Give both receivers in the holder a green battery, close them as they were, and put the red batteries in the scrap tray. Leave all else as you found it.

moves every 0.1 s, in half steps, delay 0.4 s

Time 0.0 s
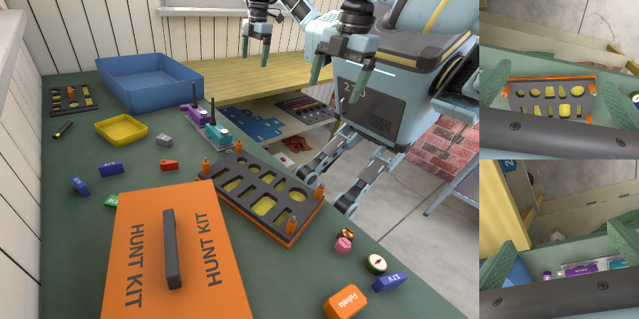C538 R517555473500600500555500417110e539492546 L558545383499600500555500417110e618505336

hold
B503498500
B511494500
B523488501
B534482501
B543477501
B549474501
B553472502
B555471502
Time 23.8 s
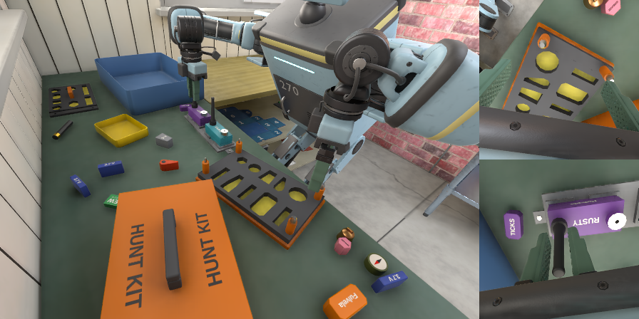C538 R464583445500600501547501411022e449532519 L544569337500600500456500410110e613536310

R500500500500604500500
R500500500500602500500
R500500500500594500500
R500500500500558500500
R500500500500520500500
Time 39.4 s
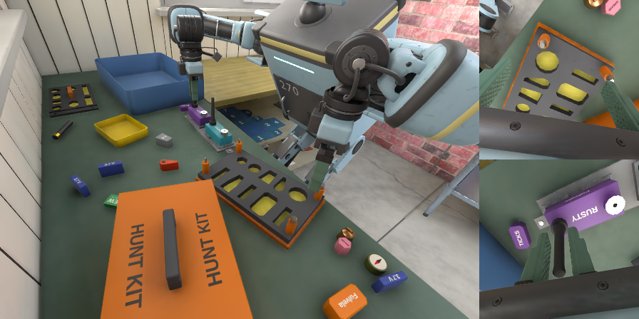C538 R464582445500600501519501402022e449532520 L544569337500600500456500410110e613536310

R500500500500602500500e503490503
R500500500500578500500
R500500500500538500500
R500500500
hold
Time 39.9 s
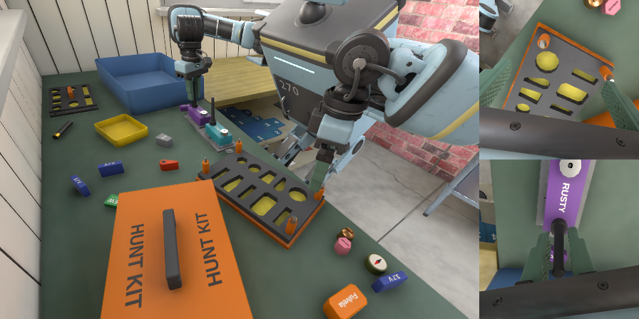C538 R464582445501600501429501429022e449530520 L544569337500600500456500410110e613536310

hold
R500500500500500500478
hold
hold
hold
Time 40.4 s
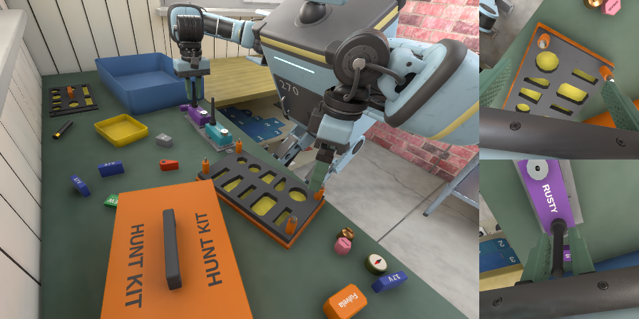C538 R464582445501600500413501450022e449529520 L544569337500600500456500410110e613536310

R500500500500476500500
R500500500500434500500
R500500500500408500500
R500500500500400500500e498502499
R500500500500398500500
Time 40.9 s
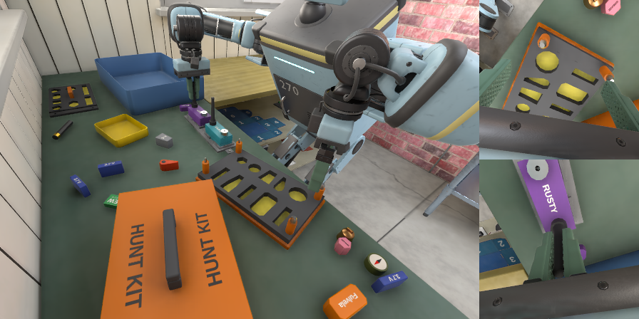C538 R464582445501600500414501448010e449530520 L544569337500600500456500410110e613536310

R500500500500398500500
R500500500500398500500e499504497
R500500500500398500500
R500500500500396500500
R500500500500396500500e499504502
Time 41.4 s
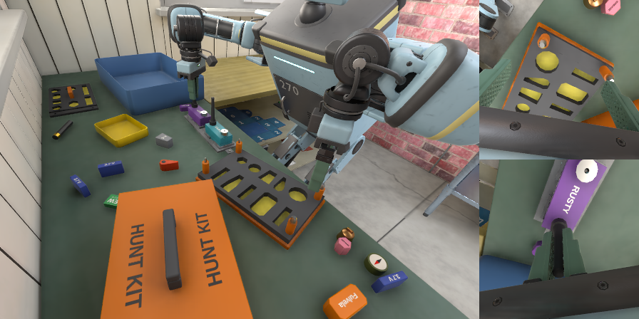C538 R464582445501600501486501401010e449532520 L544569337500600500456500410110e613536310

R500500500500398500500
R500500500500398500500
R500500500500398500500e500500500
R500500500500398500500
R500500500500398500500
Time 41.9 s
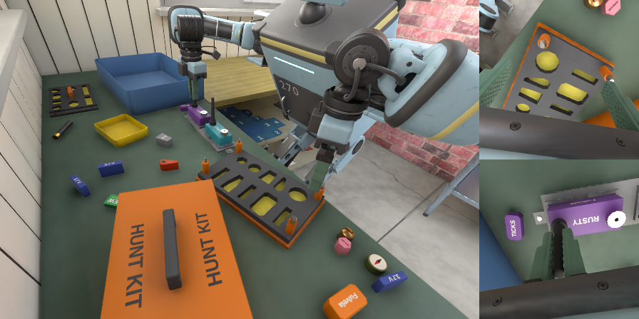C538 R464582445500600501574500433010e449533520 L544569337500600500456500410110e613536310

R500500500500398500500
R500500500500398500500e500500500
R500500500500398500500
R500500500500398500500
R498500499500398500500
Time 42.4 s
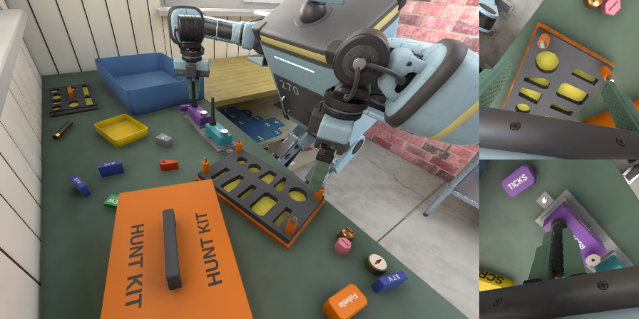C538 R464582445500600500597500524010e449534519 L544569337500600500456500410110e613536310

R498500499498398499500e501498503
R500500500498398499500
R500500500499398502500
R500500500499398502500
R500500500500398500500
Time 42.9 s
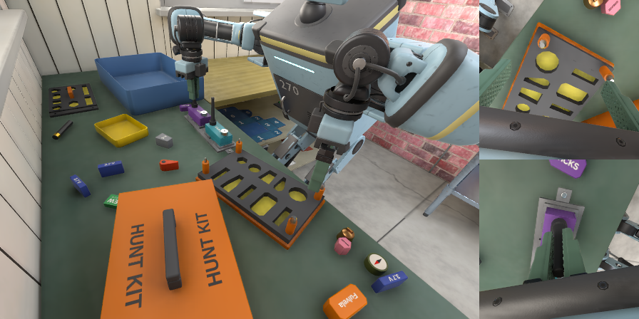C538 R464582445501600500535499594010e449535520 L544569337500600500456500410110e613536310

R500500500500398500500e500498500
R500500500500398500500
R500498500500398500500
R500500500500398500500
R500500500500398500500e499504502
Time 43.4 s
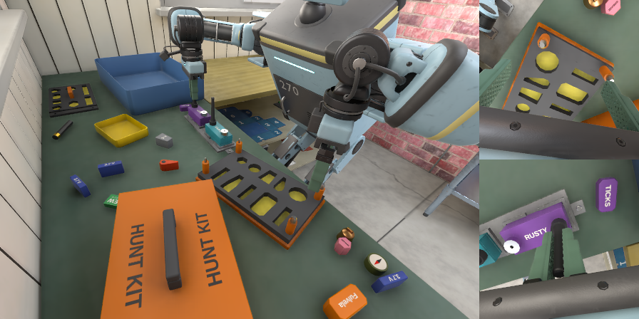C538 R464582445501600500442500581010e449536519 L544569337500600500456500410110e613536310

R500498500500420500500
R500494500500462500500
R500494500
R500492500
R500494500
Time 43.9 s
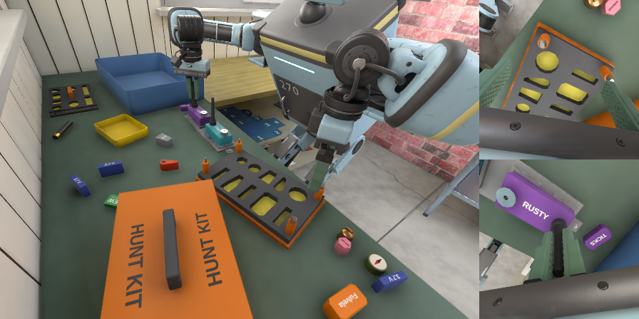C538 R464582445501600500400501500010e448537519 L544569337500600500456500410110e613536310

hold
hold
R498486499500506500500
R493476497500516500500
R483476494500540500500
